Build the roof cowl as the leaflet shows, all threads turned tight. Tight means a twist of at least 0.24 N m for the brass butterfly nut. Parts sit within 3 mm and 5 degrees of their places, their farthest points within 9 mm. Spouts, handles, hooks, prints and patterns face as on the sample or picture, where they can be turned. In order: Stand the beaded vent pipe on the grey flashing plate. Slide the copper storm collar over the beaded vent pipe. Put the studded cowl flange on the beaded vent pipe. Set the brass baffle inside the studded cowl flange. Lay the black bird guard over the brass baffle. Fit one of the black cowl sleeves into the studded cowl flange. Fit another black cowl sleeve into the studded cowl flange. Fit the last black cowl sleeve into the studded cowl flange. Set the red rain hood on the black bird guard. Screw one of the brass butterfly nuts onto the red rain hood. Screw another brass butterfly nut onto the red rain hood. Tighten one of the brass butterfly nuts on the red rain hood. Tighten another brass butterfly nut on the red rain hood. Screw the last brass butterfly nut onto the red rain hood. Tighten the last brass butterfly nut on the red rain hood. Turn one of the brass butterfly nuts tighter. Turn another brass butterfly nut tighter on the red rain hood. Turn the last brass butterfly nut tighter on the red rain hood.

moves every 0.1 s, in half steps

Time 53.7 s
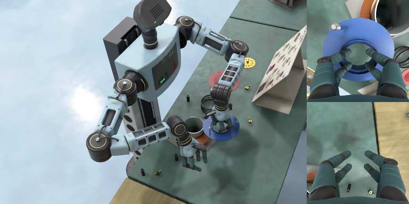C547 R506833459533591477443500418030t518477631i519523631m481523631r481477631e414778450 L534838511500600500465501594032t519526630i519477629m481478629r481525630e560794582

L447480523500546502500e504478496
L449486523500542500500
L454492521500538500500
L464494518500532500500
L473496513500524502500
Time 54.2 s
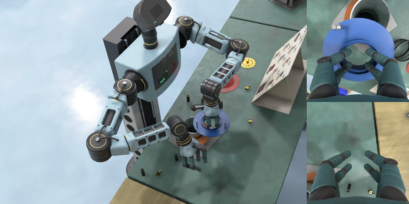C547 R506833459533591477443500418030t518477631i519523631m481523631r481477631e414778450 L524835515500600500495500600032t519526630i519477629m481478629r481525630e560791581

L483498508
hold
hold
hold
hold
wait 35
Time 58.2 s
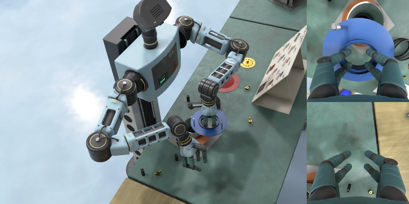C547 R506833459533591477443500418030t518477631i519523631m481523631r481477631e414778450 L522835515499600500501500600032t519526630i519477629m481478629r481525630e560791581

L489498505t504539497
L477500508e499486492
L456502514e497478486
L440502518
L430502521500502500500
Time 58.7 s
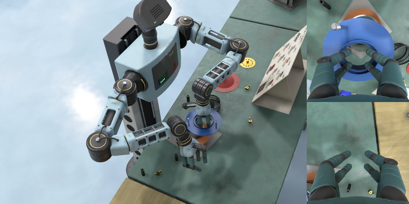C547 R506834459533591477443500418030t518477631i519523631m481523631r481477631e414778450 L514836517500600500501500600032t519526630i519477629m481478629r481525630e560788579

L430502521
L442504516
L459504512502500500500
L477504508
L489504505
